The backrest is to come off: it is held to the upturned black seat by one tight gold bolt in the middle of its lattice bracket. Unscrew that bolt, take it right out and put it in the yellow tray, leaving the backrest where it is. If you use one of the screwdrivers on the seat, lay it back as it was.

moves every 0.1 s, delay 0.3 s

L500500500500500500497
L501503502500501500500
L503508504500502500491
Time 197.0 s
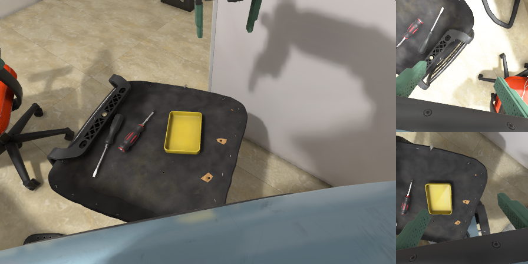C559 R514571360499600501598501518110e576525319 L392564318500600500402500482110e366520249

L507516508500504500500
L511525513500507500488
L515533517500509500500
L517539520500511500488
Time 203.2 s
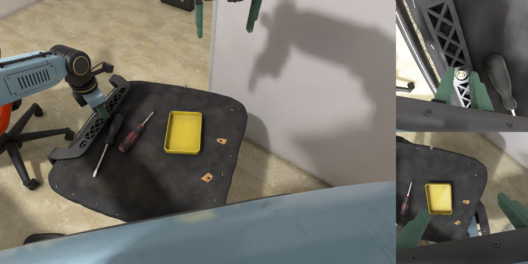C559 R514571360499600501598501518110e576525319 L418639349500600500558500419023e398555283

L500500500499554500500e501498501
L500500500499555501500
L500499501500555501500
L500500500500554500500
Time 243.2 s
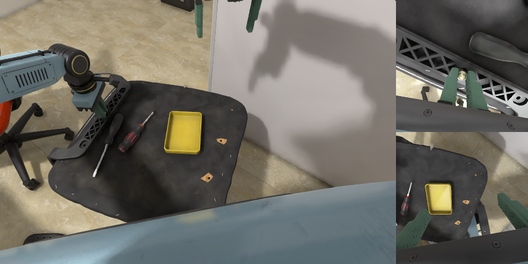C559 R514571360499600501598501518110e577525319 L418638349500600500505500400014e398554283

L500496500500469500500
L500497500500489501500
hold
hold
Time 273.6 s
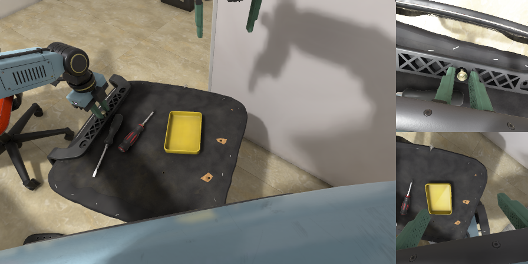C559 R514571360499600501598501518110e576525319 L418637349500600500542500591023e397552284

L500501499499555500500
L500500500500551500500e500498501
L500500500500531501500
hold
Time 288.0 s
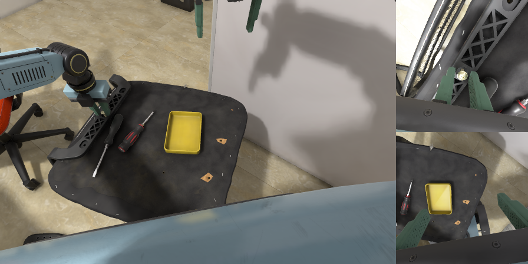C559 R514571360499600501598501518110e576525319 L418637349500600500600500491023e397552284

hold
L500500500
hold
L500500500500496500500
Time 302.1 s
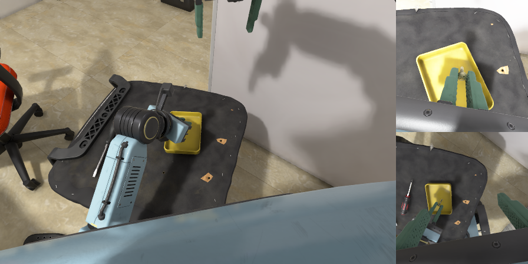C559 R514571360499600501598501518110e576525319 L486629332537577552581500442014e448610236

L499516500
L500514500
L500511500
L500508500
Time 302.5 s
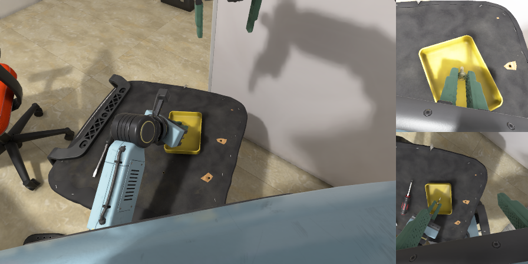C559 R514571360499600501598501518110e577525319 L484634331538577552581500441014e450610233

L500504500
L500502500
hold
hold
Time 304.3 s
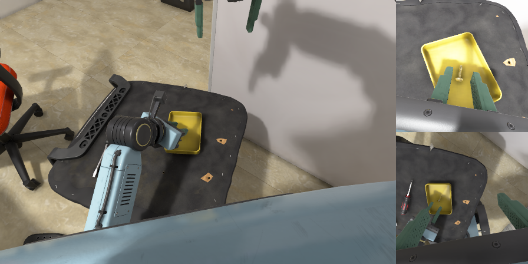C559 R514571360499600501598501518110e576525319 L482631329538576553581500442030e449611231

L496476495500500500540e502498508
L498484497499500500540
L499490499500500500540
L499496500500500500533
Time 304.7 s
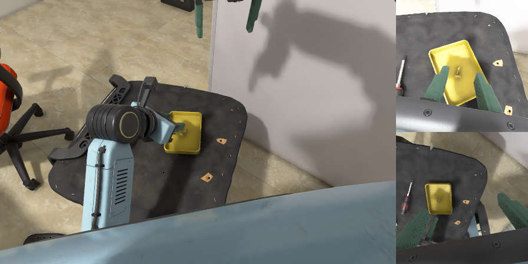C559 R514571360499600501598501518110e576525319 L480617326538576553581500442049e453610232

hold
hold
L500500500
hold
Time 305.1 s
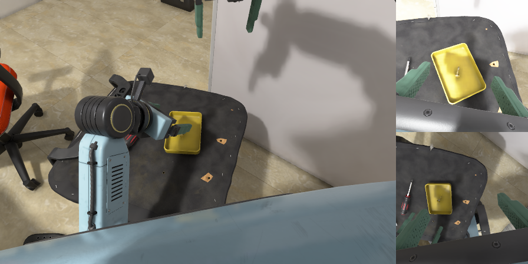C559 R514571360499600501598501518110e576525319 L480612325538576552581500442106e454610234

hold
hold
hold
hold
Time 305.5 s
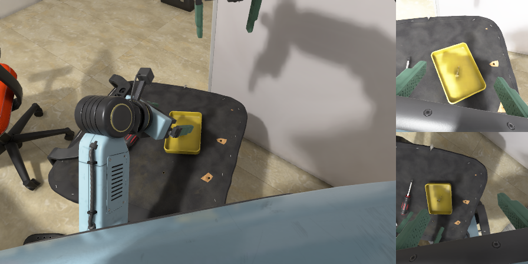C559 R514571360499600501598501518110e576525319 L480612325538577552581500442110e454610234

hold
hold
hold
hold
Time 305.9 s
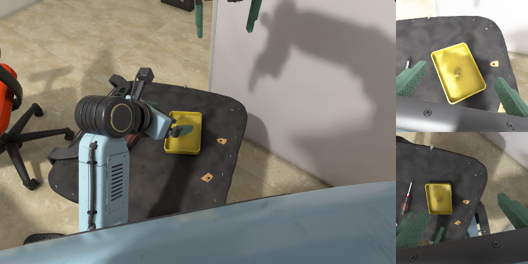C559 R514571360499600501598501518110e576525319 L480612325538577552581500442110e454610234

done
